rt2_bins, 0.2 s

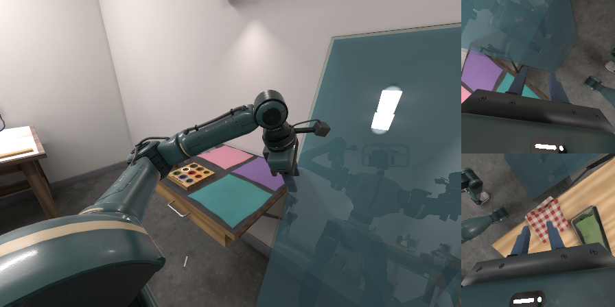R 412 -226 992, 20 9 -98, 94 -30 16, 34. L 491 233 1027, 42 -16 -89, -86 -37 -34, 43. Base. Head 45 24. Camera 94 65 1278, 65 65 -41, 71 -71 0

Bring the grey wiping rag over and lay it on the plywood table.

0 128 128 128 128 128 128 176 128 128 128 128 128 128 155 131 150 128 128 128
